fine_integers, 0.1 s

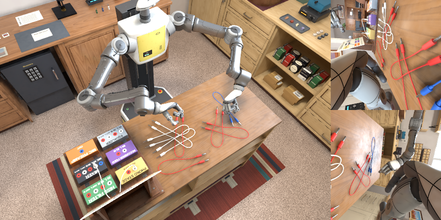R 681 -200 227, 78 28 -56, -34 94 0, 12, tips 16 31 122, 18 71 124, 7 47 80, -11 43 71. L 770 149 97, 68 -17 -71, 24 97 0, 12, tips 16 -31 122, 18 -71 123, 7 -47 80, -11 -43 71. Base. Camera 1149 -649 1288, -44 33 -83, 58 82 2
68144,-20048,22704,-3791,21406,1995,1194,1641,3065,12205,1788,7105,12393,711,4653,7955,-1076,4324,7108,76979,14884,9660,2911,23435,-1190,1168,1642,-3085,12237,1777,-7085,12345,717,-4662,8002,-1059,-4331,7105,0,0,0

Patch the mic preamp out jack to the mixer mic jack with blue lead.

68340,-18789,21455,-3506,21433,1850,1220,1607,3059,12200,1789,7085,12393,710,4687,7916,-1079,4342,7084,77360,16772,8411,2195,23489,-885,1162,1658,-3154,12243,1770,-7115,12338,714,-4677,7985,-1065,-4345,7066,-1,-21,0
